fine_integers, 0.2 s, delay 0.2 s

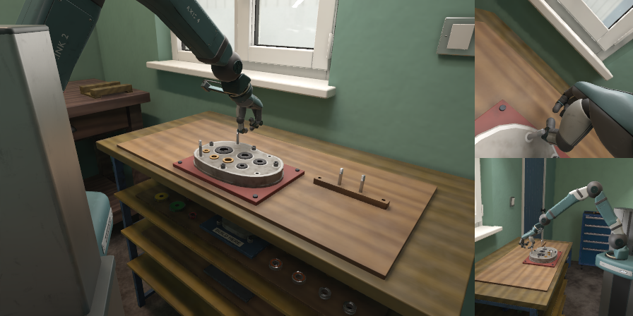R 407 -465 78, 0 0 -100, 57 -82 0, 6, tips 18 31 107, 18 62 107, 6 44 74. Base. Camera -421 -224 385, 88 -22 -41, -24 -97 1
40725,-46524,7813,-29942,-9465,-28,631,1842,3145,10659,1808,6182,10746,581,4370,7425,0,0,0

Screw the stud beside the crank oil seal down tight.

39566,-44190,7817,-29914,-9548,-23,535,1757,3271,10628,1802,6166,10735,570,4382,7449,-10,0,-8
